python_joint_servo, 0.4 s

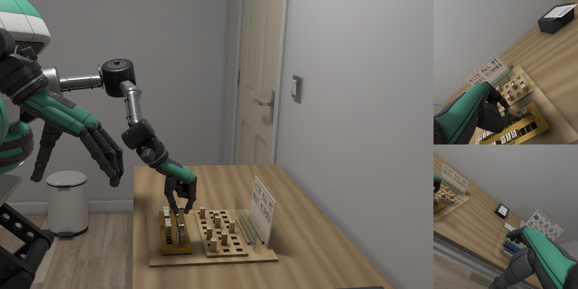R joints -35 70 87 117 90 -98 7, 338 -480 339, 0 0 -100, 100 0 0, 96, tips 15 -12 123, 21 106 124, 4 106 125, -13 107 122, -28 104 102. L joints 107 9 -109 95 59 -74 99, 519 -72 109, 2 0 -100, -100 -8 -2, 2, tips 15 -34 124, 16 -58 125, 6 -44 65, -10 -41 57, -22 -41 52. Torso joints 240. Base. Camera 470 -1180 579, 11 96 -26, 99 -11 4
right.servo_j([-0.614, 1.221, 1.519, 2.043, 1.570, -1.705, 0.124])
right.gripper.move(0.096)
right.move_thumb(0.015, -0.012, 0.123)
right.move_index(0.021, 0.106, 0.124)
right.move_middle(0.004, 0.106, 0.125)
right.move_ring(-0.013, 0.107, 0.122)
right.move_little(-0.028, 0.104, 0.102)
left.servo_j([1.875, 0.166, -1.905, 1.651, 1.028, -1.285, 1.726])
left.gripper.move(0.002)
left.move_thumb(0.015, -0.034, 0.124)
left.move_index(0.016, -0.058, 0.125)
left.move_middle(0.006, -0.044, 0.065)
left.move_ring(-0.010, -0.041, 0.057)
left.move_little(-0.022, -0.041, 0.052)
torso.move(0.240)
base.move(0.000, 0.000, 0.000)

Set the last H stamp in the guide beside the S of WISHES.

left.servo_j([1.828, 0.178, -1.946, 1.745, 0.952, -1.315, 1.833])
left.gripper.move(0.000)
left.move_thumb(0.016, -0.044, 0.121)
left.move_index(0.018, -0.049, 0.122)
left.move_middle(0.006, -0.045, 0.063)
left.move_ring(-0.010, -0.043, 0.056)
left.move_little(-0.021, -0.041, 0.052)
